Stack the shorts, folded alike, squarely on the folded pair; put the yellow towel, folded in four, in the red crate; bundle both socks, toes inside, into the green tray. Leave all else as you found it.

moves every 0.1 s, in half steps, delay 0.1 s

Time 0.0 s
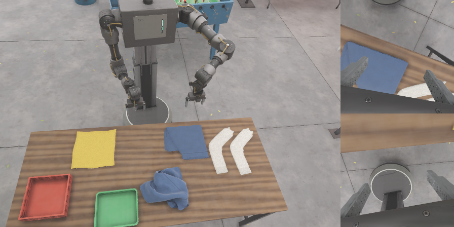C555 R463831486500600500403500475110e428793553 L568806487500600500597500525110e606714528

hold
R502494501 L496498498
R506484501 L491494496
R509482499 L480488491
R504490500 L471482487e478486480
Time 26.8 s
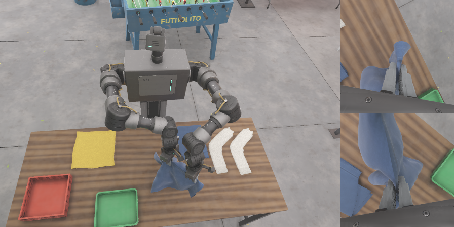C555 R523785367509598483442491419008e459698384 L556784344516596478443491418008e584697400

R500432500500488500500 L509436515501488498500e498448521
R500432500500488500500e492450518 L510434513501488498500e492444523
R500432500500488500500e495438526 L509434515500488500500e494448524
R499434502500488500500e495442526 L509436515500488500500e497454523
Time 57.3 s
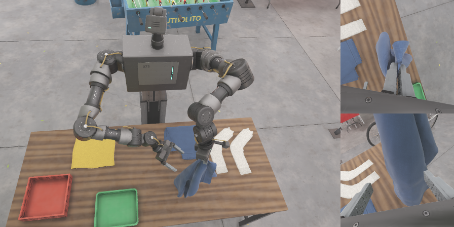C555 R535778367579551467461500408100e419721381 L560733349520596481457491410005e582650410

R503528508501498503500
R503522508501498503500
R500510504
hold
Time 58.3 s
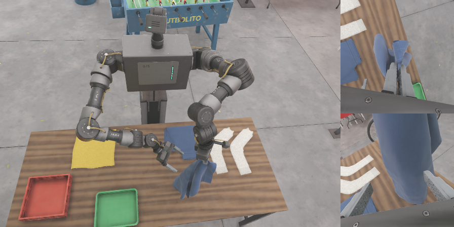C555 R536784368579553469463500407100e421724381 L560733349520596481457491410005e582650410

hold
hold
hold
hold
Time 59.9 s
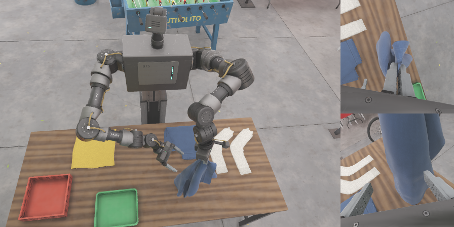C555 R536784368579553469463500407100e421724381 L560733349520596481457491410005e582650410

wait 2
L499498502500502500500
R497500501501500503500 L499496502500506500500
R494502504502500505500 L500496500500510500500
R491502505502500505500 L500496500500514500500
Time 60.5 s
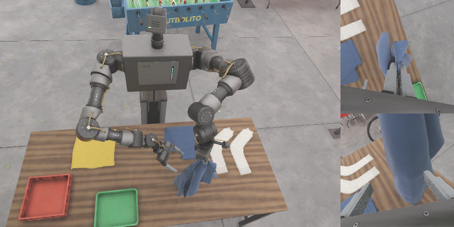C555 R536784368578554469463500407100e421724381 L560733349519596481455491411005e583650410

R491502505502500505500 L501496503500516500500
R491504505503500508500 L501494503500518500500
R491504505503500508500 L500494500500518500500
R491502505501500507500 L500496500500518500500
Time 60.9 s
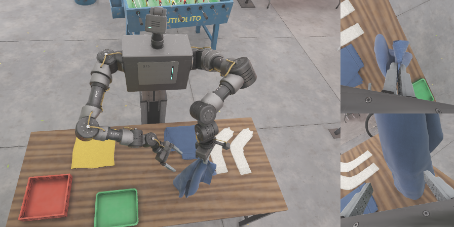C555 R534785369576558470464500407100e421722381 L560733349517596479444492417005e585649411

R490502504501500507500 L499496502500518500500
R490502504504500506500 L499496502499518502500
R491504505504500506500 L500494500499518502500
R491502505503500508500 L499496502500518500500
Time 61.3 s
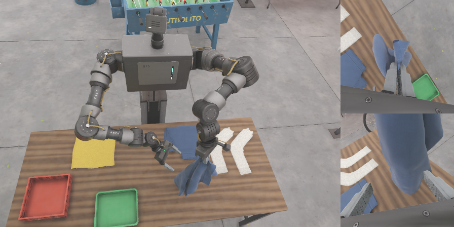C555 R532785370573562471463500407100e421719380 L560732349514596476434491425005e587649412

R491502505503500508500 L499496502500518500500
R490502504501500507500 L499496502500518500500
R489504506501500507500 L500496500500518500500
R491504507503500508500 L500496500500518500500
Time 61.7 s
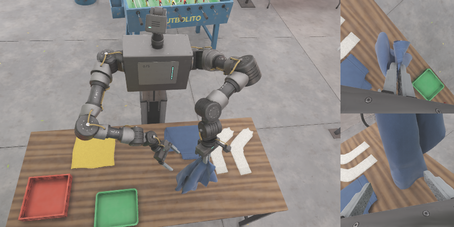C555 R530786371570566472463499407100e422717380 L560732349511596475425491435005e590648413

R491502505504500506500 L499496502500518500500
R491500505502500505500 L499496502500518500500
R490502504501500507500 L499494502500518500500
R491504505503500508500 L499494502500518500500
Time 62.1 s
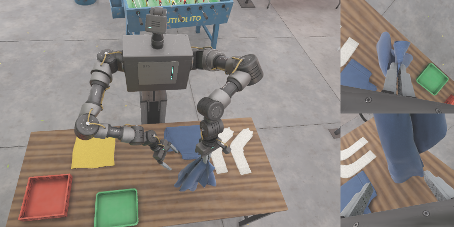C555 R528786372566570474463500407100e423714379 L560731349507596473417491445005e592648414

R491504505504500506500 L499496502500518500500
R491502505502500505500 L499496502500518500500
R494500504502500505500 L500496500500512500500
R497500503 L499496502500508500500
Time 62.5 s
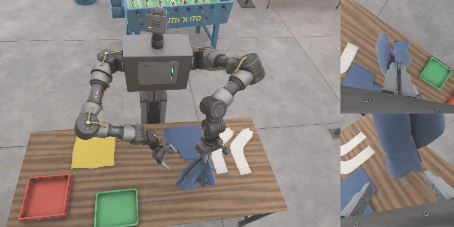C555 R526787373563573475463500407100e424712379 L560731349504596473410491456005e594648415

R497500501
hold
hold
hold
hold
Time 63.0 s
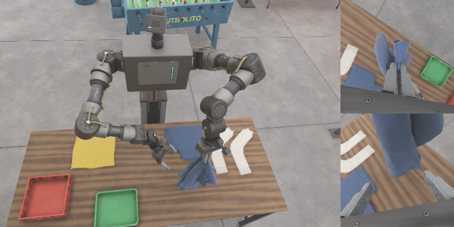C555 R526787373563574475463500407100e424712379 L560731349504596473409491458005e595647416

hold
hold
hold
hold
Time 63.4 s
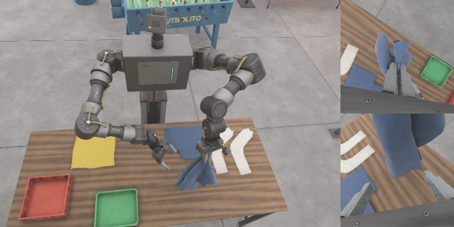C555 R526787373563574475463500407100e424712379 L560731349504596473410491458005e595647416

hold
hold
hold
hold
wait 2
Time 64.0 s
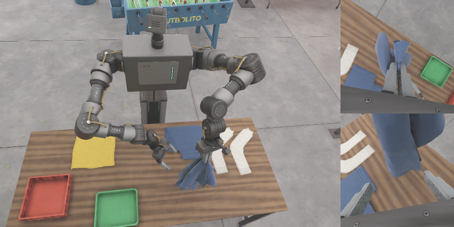C555 R526787373563574475463500407100e424712379 L560731349504596473410491458005e595647416

hold
R498500499 L500498500500504500500
R496498498500498500500e498492499 L500498500500506500500
R491498496498494499500 L499498502500510500500
R490496493499490497500 L499496502499514502500
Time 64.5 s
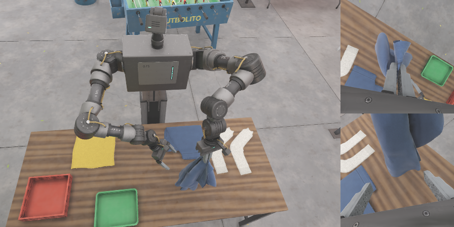C555 R525787372563574476464500407100e424711379 L560731349503596472408492461005e595648416

R486496492499490497500 L499496502499518502500
R486496492499490497500 L500498500500518500500
R486498492499490497500 L500498500500518500500
R486498492499490497500 L499498502502518501500e504496506
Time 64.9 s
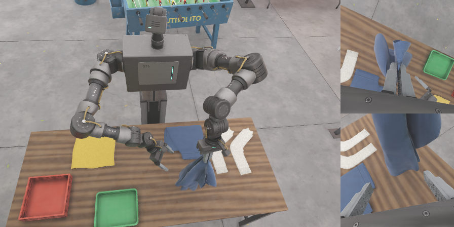C555 R522786371566573480471500404100e419711379 L560730349499596472404491473005e597648417

R486496492499490497500 L499498502502518501500
R486496492499490497500 L500498500500518500500
R484496491499490497500 L500498500500518500500
R488496493499490497500 L499498502500518500500
